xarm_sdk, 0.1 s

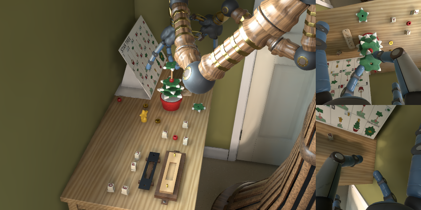R 587 -418 206, 59 -21 -78, -32 -95 1, 47, tips 0 -33 179, 144 0 160, 0 33 179, -146 0 157. L 578 -86 243, 3 2 -100, -75 66 -1, 41, tips 0 30 179, 126 0 172, 0 -30 178, -125 0 172. Base. Camera 69 1177 1034, 34 -72 -60, -91 -42 0
right.set_servo_cartesian([586.8, -417.6, 206.4, 179.2, -38.7, -17.9])
right.set_gripper_position(205)
right.move_thumb(0.0, -33.4, 178.7)
right.move_index(143.6, 0.0, 159.7)
right.move_middle(0.0, 33.3, 178.5)
right.move_ring(-146.0, 0.3, 157.4)
left.set_servo_cartesian([578.3, -86.3, 243.3, -179.7, 2.1, -131.0])
left.set_gripper_position(178)
left.move_thumb(0.0, 30.5, 178.7)
left.move_index(126.2, 0.0, 171.6)
left.move_middle(0.0, -30.0, 178.0)
left.move_ring(-125.4, 0.0, 172.2)
base.move(0.0, 0.0, 0.0)

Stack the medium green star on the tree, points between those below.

right.set_servo_cartesian([587.0, -417.8, 206.2, 179.2, -38.7, -17.9])
right.set_gripper_position(206)
right.move_thumb(0.0, -33.6, 178.6)
right.move_index(146.9, 0.0, 156.5)
right.move_middle(0.0, 33.7, 178.7)
right.move_ring(-146.1, 0.3, 157.3)
left.set_servo_cartesian([578.1, -85.8, 227.4, -179.7, 2.1, -131.0])
left.set_gripper_position(113)
left.move_thumb(0.0, 26.9, 177.2)
left.move_index(125.7, 0.0, 172.1)
left.move_middle(0.0, -26.0, 177.0)
left.move_ring(-125.3, 0.0, 172.3)
base.move(0.1, 0.0, 0.0)
